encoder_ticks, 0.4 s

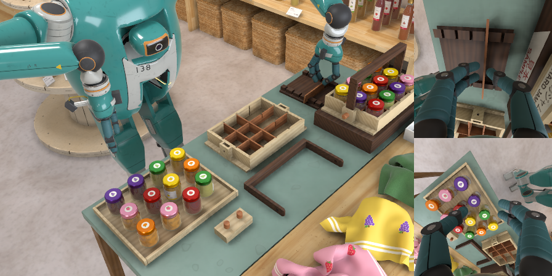R joints 87 92 -67 128 102 -85 -93, 358 -292 995, 0 1 -100, -86 50 0, 54, tips 0 -36 145, 12 35 146, -12 35 146. L joints 75 76 -73 82 -83 83 23, 472 418 861, -15 -1 -99, 99 3 -15, 11, tips 0 15 145, 12 -14 147, -12 -14 146. Torso joints 468. Base. Camera 1193 -651 1711, -60 47 -65, 67 74 -8
3037,3098,1285,3510,3206,1084,990,54,0,-36,145,12,35,146,-12,35,146,2896,2912,1214,2978,1102,2988,2309,11,0,15,145,12,-14,147,-12,-14,146,468,0,0,2048

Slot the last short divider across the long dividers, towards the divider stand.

3037,3098,1285,3510,3206,1085,990,54,0,-36,145,12,35,146,-12,35,146,2881,2900,1210,2968,1093,2969,2306,11,0,15,145,12,-13,147,-12,-14,146,468,0,0,2048
